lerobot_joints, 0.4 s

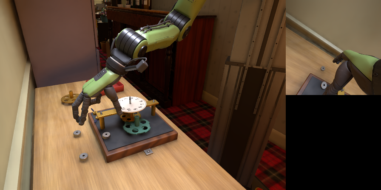R joints 8 25 83 -62 42, 516 -394 128, 0 -1 -100, 77 -63 1, 96, tips 15 -11 123, 23 101 126, 6 106 125, -10 41 66. Torso joints 882. Base. Camera 874 -67 430, -79 -42 -44, -47 88 1
{"j1.pos": 8.0, "j2.pos": 24.5, "j3.pos": 82.7, "j4.pos": -62.2, "j5.pos": 42.1, "grip.pos": 100, "thumb_x.pos": 14.9, "thumb_y.pos": -11.2, "thumb_z.pos": 123.2, "index_x.pos": 23.3, "index_y.pos": 100.9, "index_z.pos": 125.8, "middle_x.pos": 6.0, "middle_y.pos": 106.0, "middle_z.pos": 125.1, "ring_x.pos": -10.0, "ring_y.pos": 40.5, "ring_z.pos": 65.5, "t1.pos": 881.8, "forward.pos": 0.0, "left.pos": 0.0, "turn_left.pos": 0.0}

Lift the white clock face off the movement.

{"j1.pos": 1.8, "j2.pos": 26.6, "j3.pos": 91.5, "j4.pos": -58.7, "j5.pos": 26.5, "grip.pos": 68, "thumb_x.pos": 15.0, "thumb_y.pos": 10.8, "thumb_z.pos": 124.9, "index_x.pos": 24.1, "index_y.pos": 86.2, "index_z.pos": 125.6, "middle_x.pos": 6.0, "middle_y.pos": 85.2, "middle_z.pos": 125.8, "ring_x.pos": -10.0, "ring_y.pos": 40.2, "ring_z.pos": 65.0, "t1.pos": 881.8, "forward.pos": 0.0, "left.pos": 0.0, "turn_left.pos": 0.0}
